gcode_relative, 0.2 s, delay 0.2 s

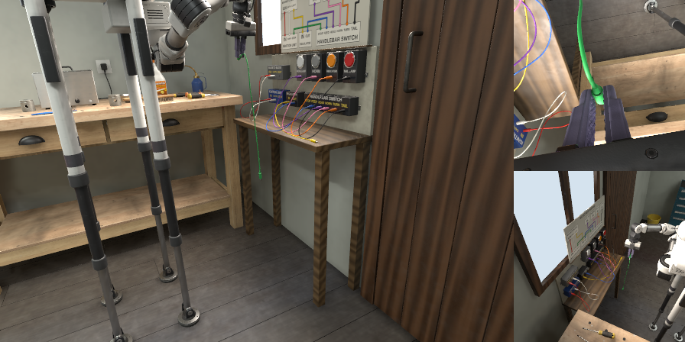R 509 -74 1094, 1 27 -96, -100 -1 -1, 11. Base. Camera -113 -1271 1061, 46 82 -33, 86 -50 -5

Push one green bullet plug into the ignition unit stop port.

G91 G1 X0.0 Y0.0 Z0.0 A0.0 B0.0 C0.0 S0.0
